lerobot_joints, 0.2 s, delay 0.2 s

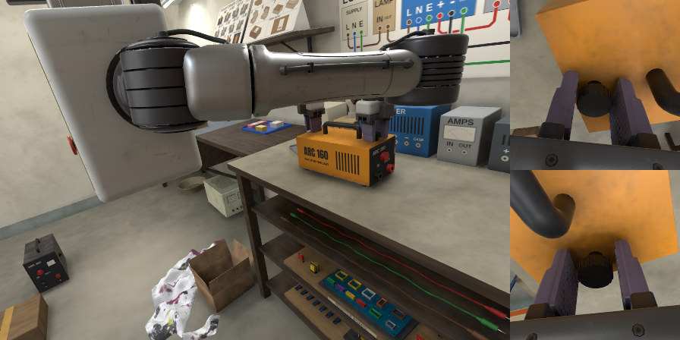R joints 83 27 -89 78 85 -87 152, 612 -138 144, -1 0 -100, 98 -18 -1, 36. L joints 83 23 -88 80 84 -87 -144, 598 97 145, 0 -1 -100, -35 -94 1, 32. Torso joints 323. Base. Camera -65 -604 395, 46 81 -37, 83 -54 -16
{"right_j1.pos": 82.9, "right_j2.pos": 26.5, "right_j3.pos": -88.8, "right_j4.pos": 77.9, "right_j5.pos": 84.6, "right_j6.pos": -86.8, "right_j7.pos": 151.9, "right_grip.pos": 39, "left_j1.pos": 82.5, "left_j2.pos": 23.1, "left_j3.pos": -88.4, "left_j4.pos": 79.8, "left_j5.pos": 83.7, "left_j6.pos": -87.2, "left_j7.pos": -143.8, "left_grip.pos": 34, "t1.pos": 323.3, "forward.pos": 0.0, "left.pos": 0.0, "turn_left.pos": 0.0}

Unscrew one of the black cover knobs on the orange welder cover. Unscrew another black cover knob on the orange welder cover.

{"right_j1.pos": 82.8, "right_j2.pos": 26.6, "right_j3.pos": -88.8, "right_j4.pos": 78.0, "right_j5.pos": 84.5, "right_j6.pos": -86.7, "right_j7.pos": 151.8, "right_grip.pos": 1, "left_j1.pos": 82.6, "left_j2.pos": 23.1, "left_j3.pos": -88.4, "left_j4.pos": 79.9, "left_j5.pos": 83.6, "left_j6.pos": -87.2, "left_j7.pos": -143.8, "left_grip.pos": 0, "t1.pos": 323.4, "forward.pos": 0.0, "left.pos": 0.1, "turn_left.pos": 0.0}
